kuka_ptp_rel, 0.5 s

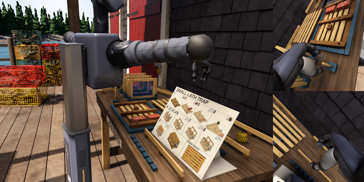R joints 116 72 -110 123 70 -67 56, 497 -296 310, -1 0 -100, 100 -1 -1, 58, tips 14 10 124, 24 83 125, 6 83 125, -10 41 66, -21 39 59. L joints 30 103 -64 120 127 -32 -70, 332 376 138, 0 0 -100, -52 86 0, 26, tips 15 -26 125, 24 -67 125, 6 -67 125, -10 -40 66, -22 -39 59. Torso joints 817. Base. Camera -408 -1009 545, 54 80 -27, 83 -56 2

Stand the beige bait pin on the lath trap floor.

R: PTP_REL {A1 0.02, A2 0.10, A3 0.00, A4 0.05, A5 0.00, A6 0.00, A7 -0.04}
R: GRIP(58.5)
L: PTP_REL {A1 -2.31, A2 -5.50, A3 -3.46, A4 -4.05, A5 -1.68, A6 4.10, A7 -3.06}
